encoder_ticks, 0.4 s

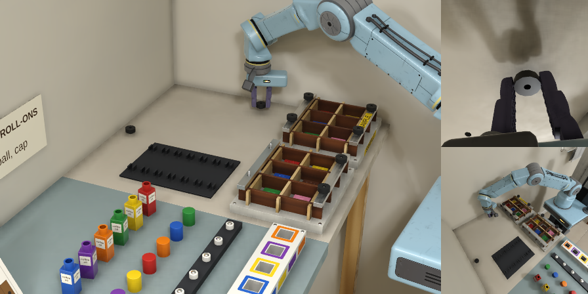R joints 9 61 -17 62 -2 70 18, 697 -191 29, 0 0 -100, -89 -45 0, 25. Torso joints 455. Camera -123 1366 855, 45 -75 -48, -86 -52 1
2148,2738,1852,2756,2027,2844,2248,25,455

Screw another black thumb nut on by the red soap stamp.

2161,2636,1974,2919,1936,2741,1888,0,455
